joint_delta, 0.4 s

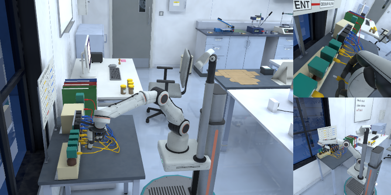R joints -35 32 64 -69 112 94, 666 257 143, 24 11 -97, 1 -99 -11, 0, tips 25 53 154, 26 80 156, 9 64 88, -14 62 79, -31 60 72. Torso joints 347. Base. Camera 560 1735 1109, -14 -91 -40, -99 13 4

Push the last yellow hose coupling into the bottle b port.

R515560402472560429500t502513494i502487493m500500500r500499500l501500499 B500500500
